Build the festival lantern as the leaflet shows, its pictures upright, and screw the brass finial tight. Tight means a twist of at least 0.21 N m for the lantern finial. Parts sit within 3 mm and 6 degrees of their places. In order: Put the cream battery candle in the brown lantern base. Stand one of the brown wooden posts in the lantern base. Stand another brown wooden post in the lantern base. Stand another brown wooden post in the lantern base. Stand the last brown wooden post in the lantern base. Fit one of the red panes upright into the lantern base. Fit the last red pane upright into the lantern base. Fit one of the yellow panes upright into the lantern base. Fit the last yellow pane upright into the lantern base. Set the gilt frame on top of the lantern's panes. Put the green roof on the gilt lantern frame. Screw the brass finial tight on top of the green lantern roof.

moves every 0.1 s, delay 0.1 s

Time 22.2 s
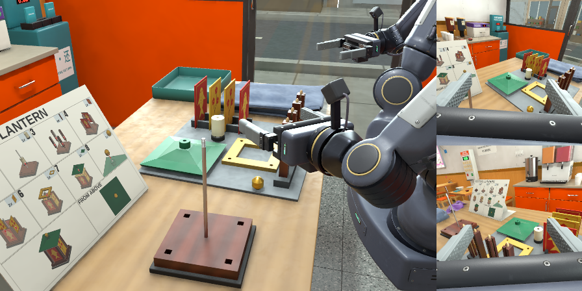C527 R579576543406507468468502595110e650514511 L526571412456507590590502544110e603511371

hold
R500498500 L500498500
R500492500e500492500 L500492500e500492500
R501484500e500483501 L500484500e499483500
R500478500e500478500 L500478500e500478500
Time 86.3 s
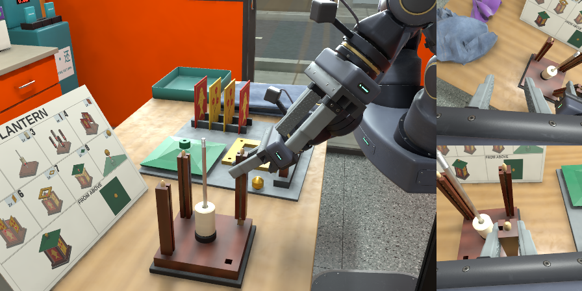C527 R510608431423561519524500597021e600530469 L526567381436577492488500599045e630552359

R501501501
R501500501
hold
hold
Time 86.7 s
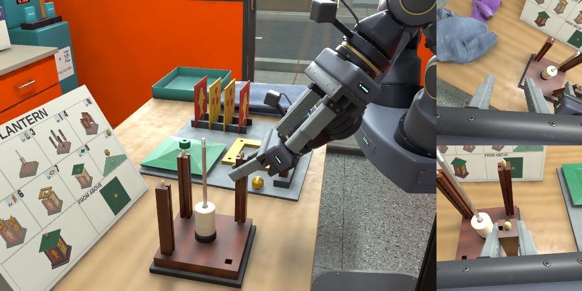C527 R509610432423561519524501597021e600531468 L526567381436577492488500599045e630552359

R501500501500500500500
R501502501
R501505501
R501507501
R501505501
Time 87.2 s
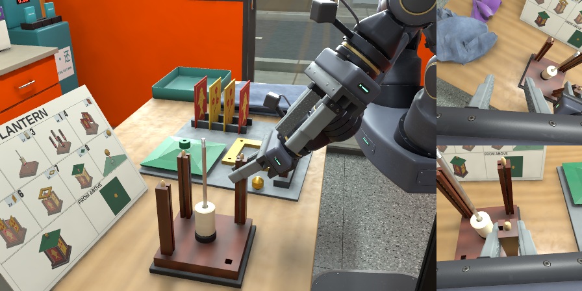C527 R509611431423561519524500597021e600532468 L526567381436577492488500599045e630552359

R501503501500500500523
hold
hold
hold
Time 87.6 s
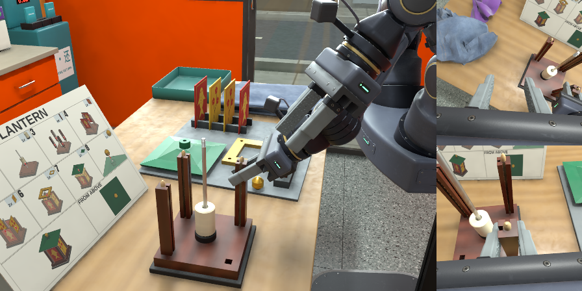C527 R509612431423561519524500597021e600533468 L526567381436577492488500599045e630551359

hold
hold
hold
hold
R505496500
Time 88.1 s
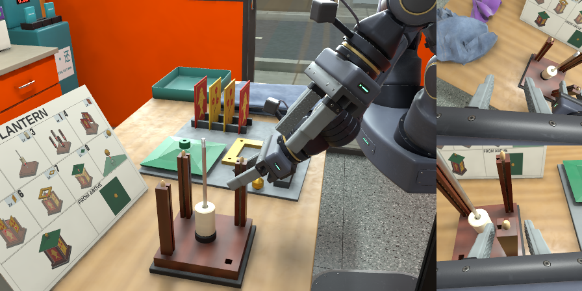C527 R509613432423561519524500597044e599533468 L526567381436577492488500599045e630552359

R511492499
R518485496
R523480495500500500480
R523473495
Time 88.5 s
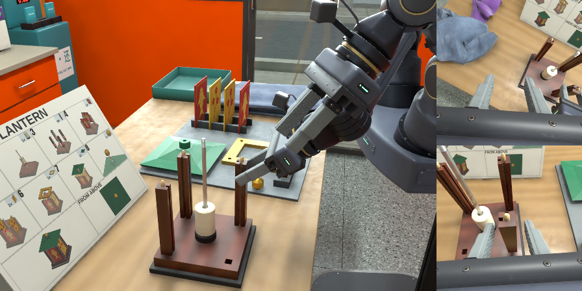C527 R515609430423561519524500597044e602530468 L526567381436577492488500599045e630552359

R518470499500499500500e515480506
R506472509500495498500
R494480522499490496500 L501499502
R486490532499486494500 L501500506500503500500
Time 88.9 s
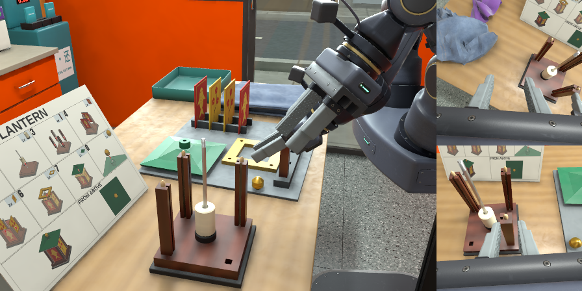C527 R520597432424563514519500598024e608520472 L526567381436577492488500599045e630551359

R484496536500483493500 L501502511500506501500
R484498538500483493500 L502506518500510502500
R486498537500483493500 L503508525500514502500
R486498538500483493500 L504510529500517501500
